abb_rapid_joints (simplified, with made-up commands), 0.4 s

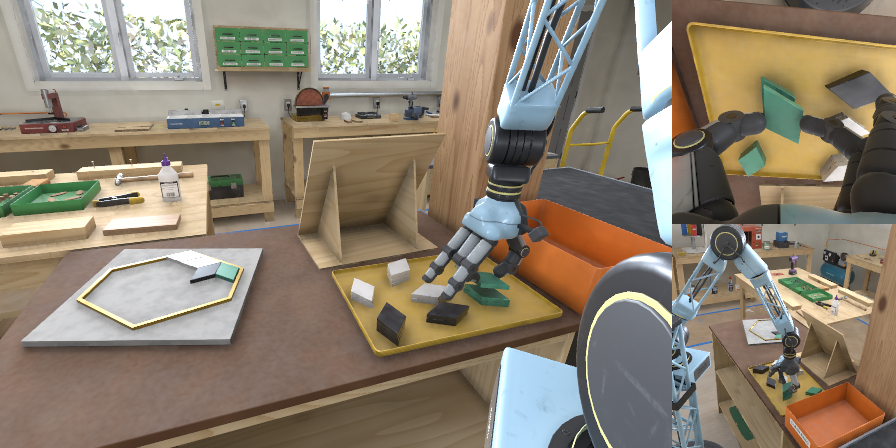R joints 74 28 0 125 0 27 -120, 209 -501 938, 0 0 -100, 69 72 0, 38, tips 0 -33 158, 30 114 166, 0 29 160, -30 118 163. Torso joints 544. Base. Camera 197 210 1329, 41 -82 -39, -89 -45 1
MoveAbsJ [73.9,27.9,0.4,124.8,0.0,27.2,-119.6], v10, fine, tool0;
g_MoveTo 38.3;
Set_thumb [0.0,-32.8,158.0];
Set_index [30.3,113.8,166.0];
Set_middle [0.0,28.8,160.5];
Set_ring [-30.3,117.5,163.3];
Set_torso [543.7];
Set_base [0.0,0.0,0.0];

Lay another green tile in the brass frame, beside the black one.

MoveAbsJ [62.8,26.0,-1.3,126.4,1.7,27.4,-109.2], v300, fine, tool0;
g_MoveTo 23.4;
Set_thumb [0.0,-30.8,157.8];
Set_index [30.3,113.4,166.3];
Set_middle [0.0,25.1,159.3];
Set_ring [-30.3,118.2,162.9];
Set_base [0.3,0.0,0.0];
